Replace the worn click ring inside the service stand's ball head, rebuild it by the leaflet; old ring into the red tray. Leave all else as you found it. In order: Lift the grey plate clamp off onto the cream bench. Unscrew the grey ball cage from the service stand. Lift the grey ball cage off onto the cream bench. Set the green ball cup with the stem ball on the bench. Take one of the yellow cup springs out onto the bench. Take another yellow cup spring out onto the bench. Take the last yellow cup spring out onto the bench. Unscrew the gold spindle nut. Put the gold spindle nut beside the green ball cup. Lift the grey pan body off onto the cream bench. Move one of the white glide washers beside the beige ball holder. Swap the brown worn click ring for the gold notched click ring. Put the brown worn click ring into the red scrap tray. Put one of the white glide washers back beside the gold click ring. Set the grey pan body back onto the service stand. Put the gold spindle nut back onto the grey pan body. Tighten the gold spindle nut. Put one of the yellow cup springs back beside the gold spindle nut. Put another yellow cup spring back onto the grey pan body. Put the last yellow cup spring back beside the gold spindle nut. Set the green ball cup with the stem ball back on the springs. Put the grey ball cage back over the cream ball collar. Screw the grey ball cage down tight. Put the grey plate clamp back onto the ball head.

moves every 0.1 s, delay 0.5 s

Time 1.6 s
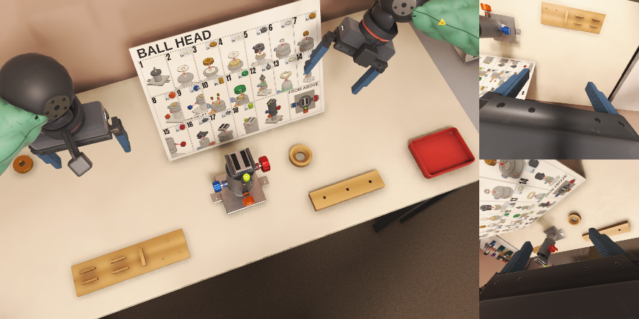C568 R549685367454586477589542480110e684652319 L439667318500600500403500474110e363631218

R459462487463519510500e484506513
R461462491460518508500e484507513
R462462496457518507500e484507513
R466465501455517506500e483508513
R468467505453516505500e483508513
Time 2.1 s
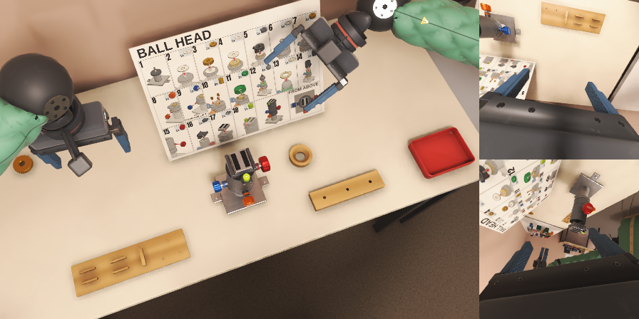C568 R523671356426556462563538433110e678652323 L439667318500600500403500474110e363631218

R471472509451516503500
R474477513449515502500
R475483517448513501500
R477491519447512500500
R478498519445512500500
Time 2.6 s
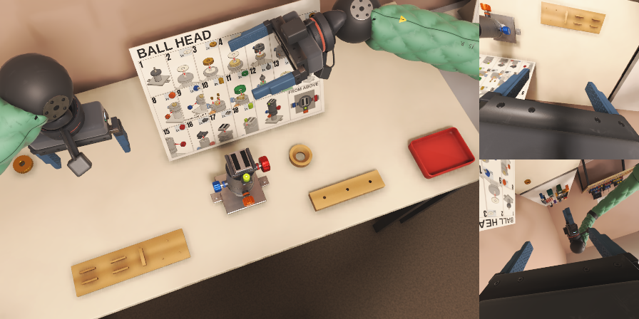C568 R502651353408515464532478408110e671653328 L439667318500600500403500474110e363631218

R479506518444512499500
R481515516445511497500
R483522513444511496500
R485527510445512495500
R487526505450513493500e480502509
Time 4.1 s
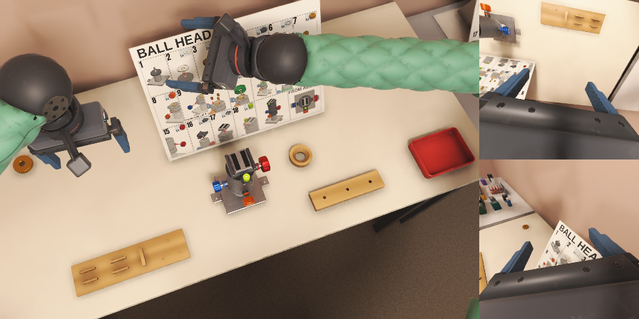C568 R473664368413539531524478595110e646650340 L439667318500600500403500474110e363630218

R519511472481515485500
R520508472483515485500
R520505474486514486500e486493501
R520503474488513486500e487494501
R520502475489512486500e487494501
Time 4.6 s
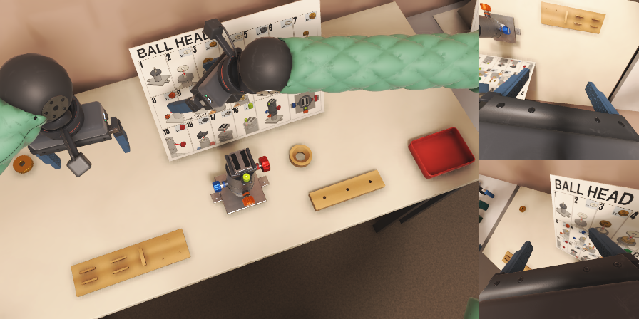C568 R479675356439575526554516582110e639640339 L439667318500600500403500474110e364631218

R519499477490511487500
R517498480492509489500
R516497482494508489500
R515497484495507490500e490497501
R512496487496506492500e492501503
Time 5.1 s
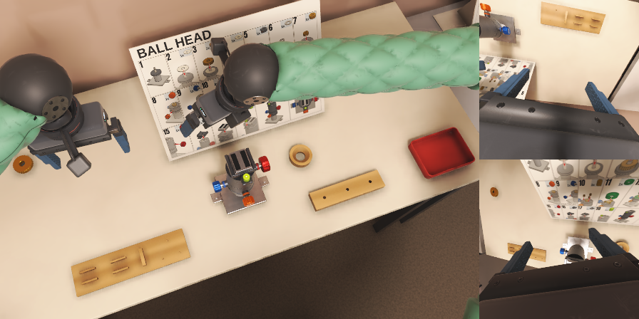C568 R490679341467594514580519557110e634633338 L439667318500600500403500474110e364631218

R511497489497505493500e493501502
R509497491498503495500e494500501
R507497493498502496500e495501502
R505497495499502497500e495501502
hold
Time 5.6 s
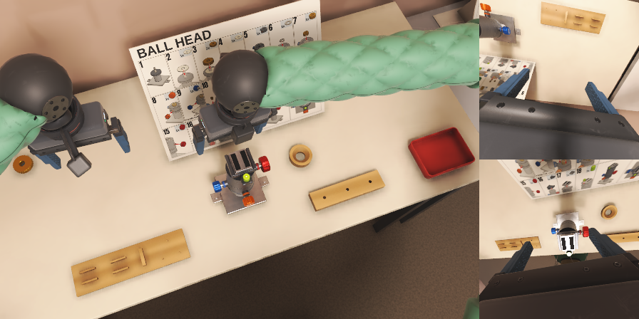C568 R499679331490599504591507540110e630628336 L439667318500600500403500474110e364630218

hold
hold
hold
R501498499
hold
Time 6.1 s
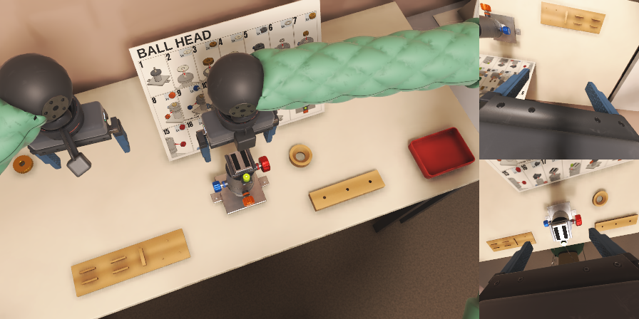C568 R503678326500600500594500534110e628626336 L439667318500600500403500474110e364630218

R502497499
R502497498
hold
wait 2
R502504500499500500468 L506500497496493499500
R502509500 L512503495490485496500
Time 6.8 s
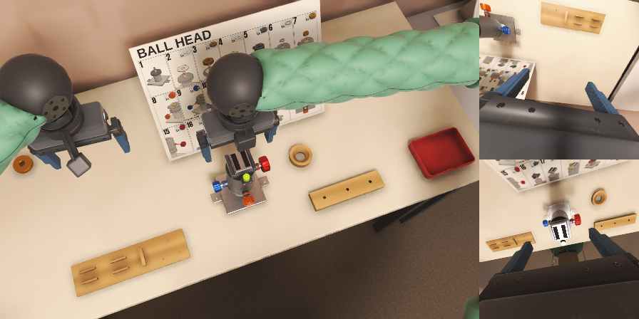C568 R503678326500600500594500534110e628626336 L439667318500600500403500474110e364631218

R502510500500500501500 L520514494483476492500
R502508500 L525526493479468488460e503506519
R501505499 L530534492478463483460e498515513
L532536493480462479460e491525504
R500499498 L532537495483462477460e485534495
R501499499 L533537497486461474467e481542486
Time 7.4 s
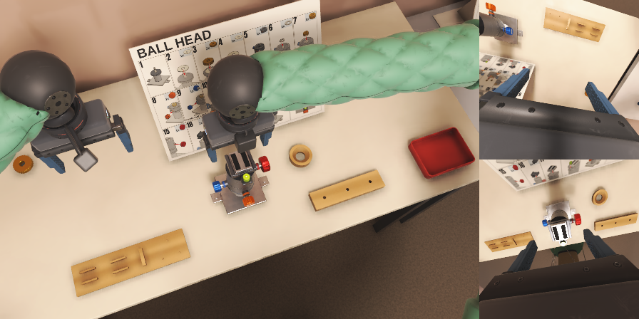C568 R503680326500600499594500534080e629627336 L441668317503600493407500463110e365630220

L533538500491462472500e478547475
L531539502495462471500e479550469
L529541503499463472500e481552467
L525540504502465474500e486550471
L518534504503473480500e489545478
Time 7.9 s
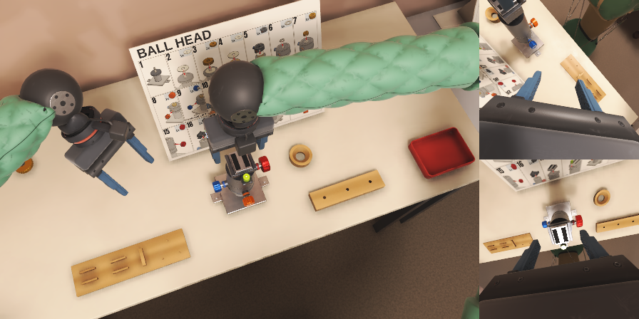C568 R503683326500600500594500534078e629628337 L457687314548584473451500413059e361639222

L509524502504483489500e494536488
L505513500503491495500e497523494
Le499510499
L501499499
hold
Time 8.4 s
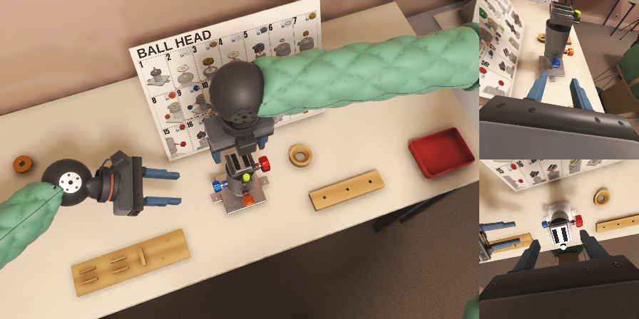C568 R503683326500600500594500534078e629629337 L473709316588545516518500402045e351665206

hold
hold
L502498499
R502499499 L503497499
hold
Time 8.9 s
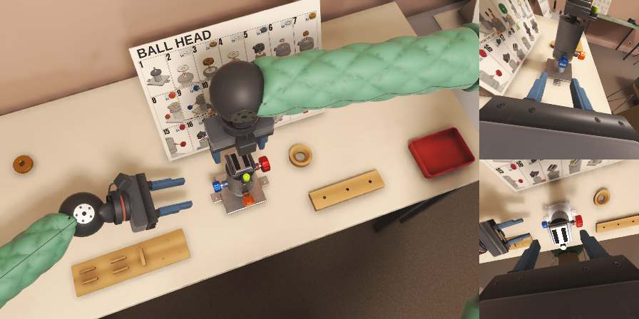C568 R503683326500600500594500534078e629629337 L475716316588535532534500406045e349674201

L501498499500500499500
hold
L501499500500500500500
R502502498
R503509495
R503516494 L501498499
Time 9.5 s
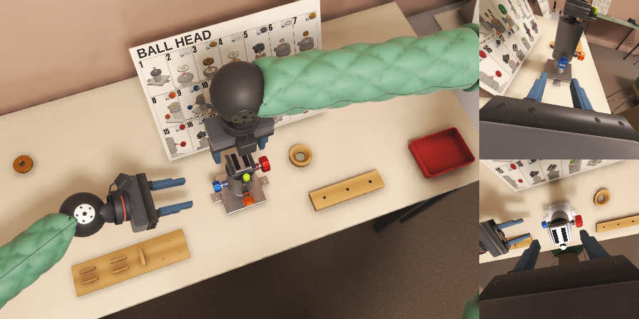C568 R503683326500600500594500534078e629629337 L475716316588535532534500406045e349674202

R503521496
R502520498e496509505
R501514499
R501508499
hold
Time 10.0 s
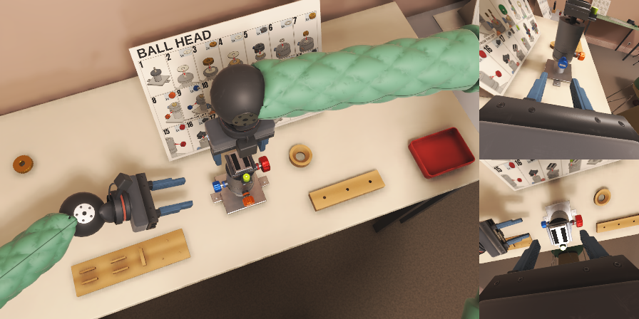C568 R504685325500600500594500534078e629630337 L475716316589534532534500406045e349674202

R501499499500500500461
R501498499
hold
hold
hold
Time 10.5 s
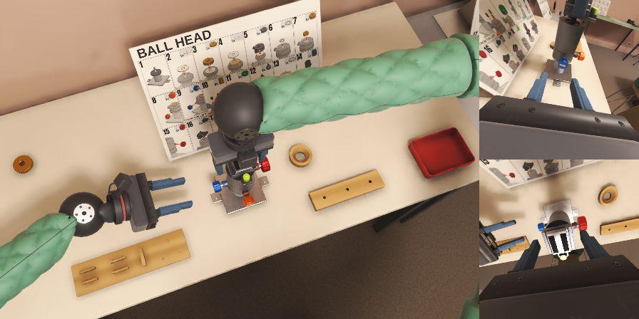C568 R504694325500600500594500534078e629633339 L475716316589534532534500406045e349674202

hold
hold
hold
R501495499
R501490500
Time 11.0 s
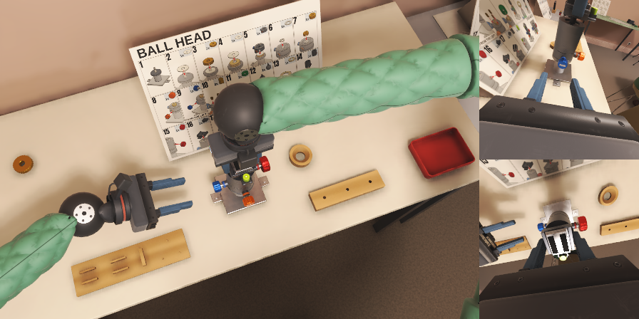C568 R504694325500600500594500534051e629633339 L475716316589534532534500406045e349674202

R502486500
R506483501
R517491506
R530498512
R540504517e536513494
R546508520e541515492
R548511521e543519491
R547512521e539521490
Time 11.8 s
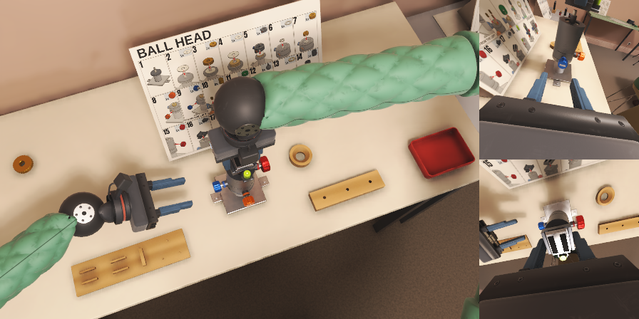C568 R505690325500600500594500534051e631632338 L475716316589534532534500406045e349674202

R547513521e540522488
R547514520e539520486
R548514520e538520484
R547514520e535521484
R546515521e534521483
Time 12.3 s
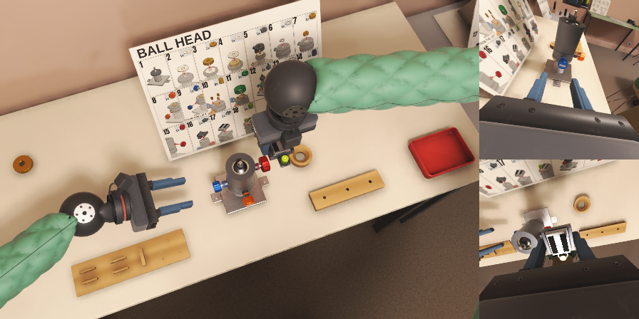C568 R526693335499600500594501534051e652638333 L475716316588534532534500406045e349674202

R545516521e531521483
R546516520e531520481
R547516520e529519480
R545517519e526518481
R544518520e523517482
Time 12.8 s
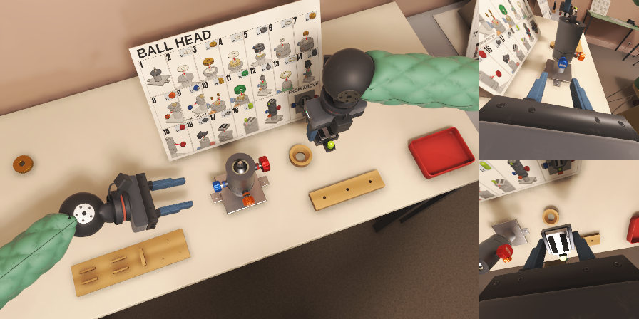C568 R551702347500600499594501534051e676649324 L475716316588534532534500406045e349674201

R544518520e521516482
R544518520e520516482
R545519520e519516482
R542521518e515515485
R536525515e510513489
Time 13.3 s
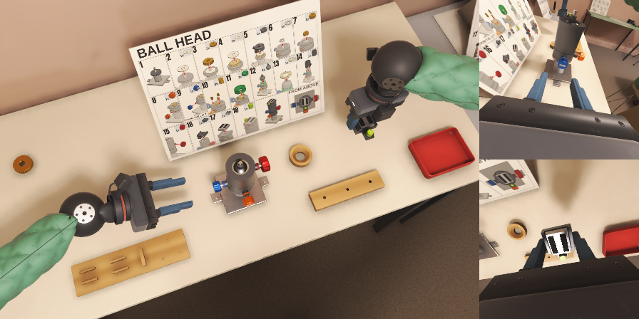C568 R576712358499600499594501534051e694660312 L475716316588534532534500406045e349674201

R527526512
R515524506
R504518501
R499512499
R499508499
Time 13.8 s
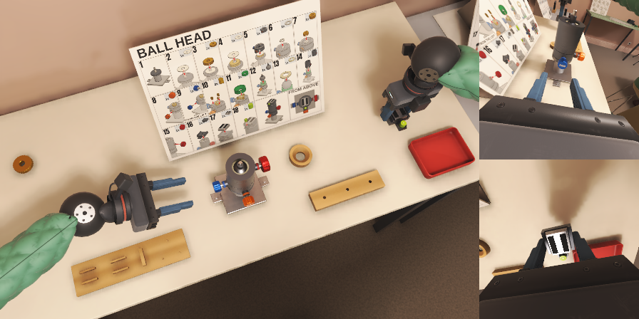C568 R600724370499600499594501534051e706669300 L475716316588534532534500406045e349674201

hold
R500501499500500500512
hold
hold
hold
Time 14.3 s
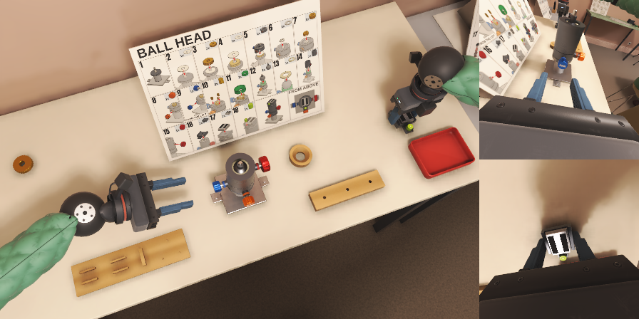C568 R608736373500600499594500534051e709673297 L475716316588534532534500406045e349675201

hold
hold
hold
hold
R499498498
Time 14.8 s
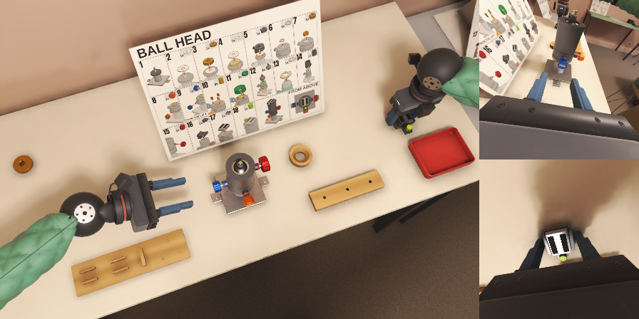C568 R608737373500600499594501534063e709674297 L475716316588534532534500406045e349675201

hold
R499498499
hold
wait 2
R500487499 L505499500
R497475498500501500513 L511500501
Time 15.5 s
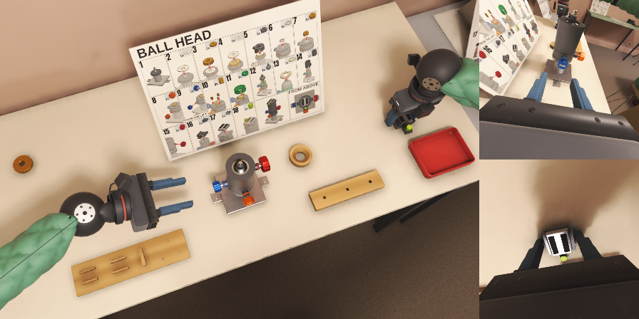C568 R608737373500600499594501534063e709674297 L475716316588534532534500406045e349675201

R484468492501506500500e491487510 L518501503e503505521
R470466485500511500500e485483517 L522502505e504509525
R457467480500515500500e479482523 L523502505e504509527
R451472477500518500500e474483527 L521501505e505508526
R449475475500519500500e471482528 L517500503e504507521
R448476474500519500500e468481529 L514500501e503506517
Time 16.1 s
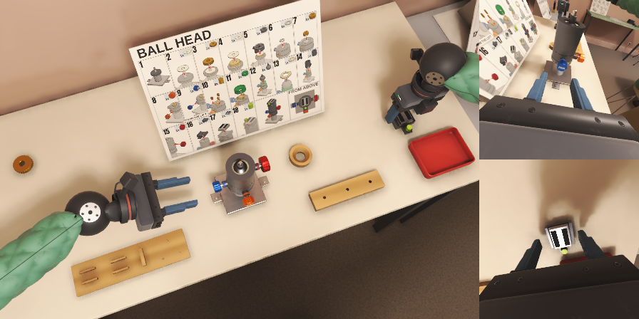C568 R606730372499600500595501532077e709673297 L479716317588534532534500406045e350674204

R449477475500518500500e466480529 L510499501e503505514
R448478474499519500500e463479529 L509499501e503505513
R447478474499519500500e459478529 L506499500e502505509
R448479476500519501500e458476526
R448479475500519501500
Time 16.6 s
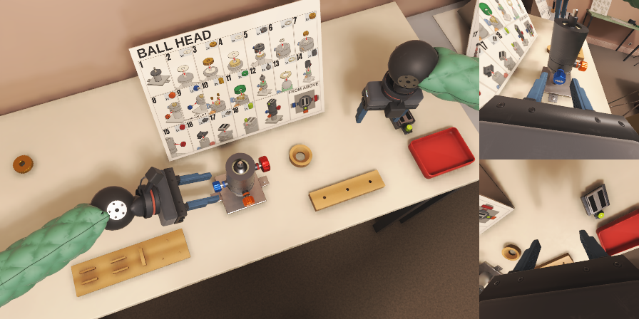C568 R582715361500600500600500501076e698663308 L490718320588534532534500406045e352678215

R448480474500519500500
R447481474500520500500e449475522
R448482475500520501500e449475518
R447482475500520501500e448475516
R447483474500519501500e445476514
